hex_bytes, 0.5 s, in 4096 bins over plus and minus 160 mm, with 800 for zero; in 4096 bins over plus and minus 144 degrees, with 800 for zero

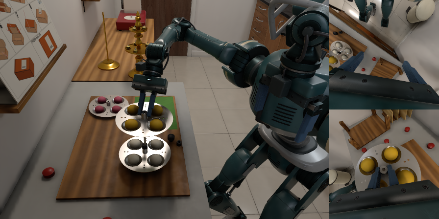R -52 495 675, -16 74 -65, -97 0 25, 20. L 263 338 444, 0 100 0, 44 0 -90, 110. Base. Camera 729, 2 58 81, 100 -3 0

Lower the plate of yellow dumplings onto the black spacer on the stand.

6CD80195E800800800FFF800800800800800800000800800800
